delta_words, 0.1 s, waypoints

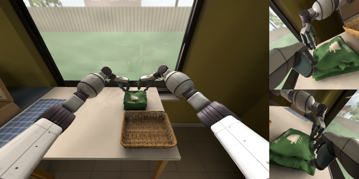R 72 481 701, -23 97 6, -94 -24 23, 34, tips 21 30 153, 31 86 155, 6 84 154. L -74 497 702, 24 97 5, -94 24 -24, 0, tips 18 -41 153, 26 -61 154, 6 -60 154. Base. Head 0 35. Camera 582, 0 57 82, 100 0 0

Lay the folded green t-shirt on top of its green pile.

R left 2 down 3 near 9 tipnear 1 open 3t501500500i499501499m500503500 L down 1 tipleft 1t506471490i503517493m501507496 B500500500 E497500
